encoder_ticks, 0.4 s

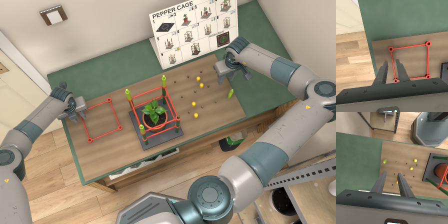R joints 71 86 -96 97 -94 66 22, 436 -635 200, 0 0 -100, 18 98 0, 41. L joints 73 -1 -116 51 92 -60 46, 675 -21 62, 0 0 -100, -16 -99 0, 30. Torso joints 911. Base. Camera 114 -140 1428, 26 -16 -95, -54 -84 0
2861,3029,954,3154,973,2794,2301,41,2883,2037,733,2627,3096,1367,2574,30,911,0,0,2048

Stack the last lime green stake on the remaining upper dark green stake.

2769,3017,909,3069,994,2653,2230,41,2882,2037,733,2626,3096,1367,2572,30,911,0,0,2048
